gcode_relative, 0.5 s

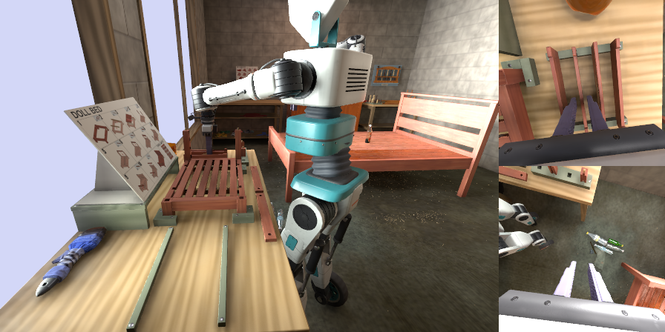R 420 -380 254, 0 0 -100, 80 -60 0, 30. L 579 141 42, 0 0 -100, 74 -67 0, 26. Base. Camera -372 832 425, 64 -67 -36, -72 -69 1

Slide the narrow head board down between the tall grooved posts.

T2 G91 G1 X-0.1 Y0.0 Z-12.6 A0.0 B0.0 C0.0 S0.0
